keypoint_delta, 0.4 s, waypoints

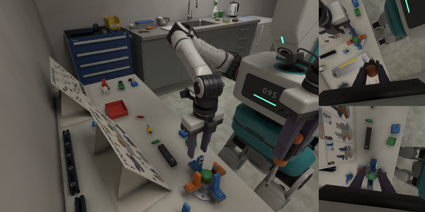R 123 488 418, -1 100 1, 88 0 47, 46. L 292 331 280, 0 100 0, 96 0 27, 30. Base. Camera 636, -1 57 82, 100 2 0

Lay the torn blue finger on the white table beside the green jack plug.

R511536491502501500502500500 L500499500471501492529501509 B500500500
